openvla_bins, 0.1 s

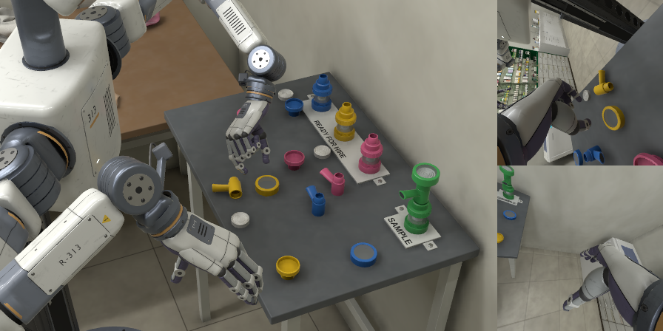R -50 171 1122, 1 75 66, 99 9 -11, 96, tips 15 -12 123, 21 106 124, 4 106 125, -13 107 122, -28 104 102. L 13 -5 1674, 34 91 24, 83 -41 39, 26, tips 15 -18 125, 15 -75 125, 6 -43 74, -10 -40 66, -21 -39 60. Base. Camera 1186, -1 -75 -66

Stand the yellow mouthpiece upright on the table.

128 128 128 128 128 128 255 128 128 128 128 128 128 128 128 128 128 128 128 128 128 128 118 129 135 134 146 144 70 128 128 128 128 128 128 128 128 128 128 128 128 128 128 128 128 128 128
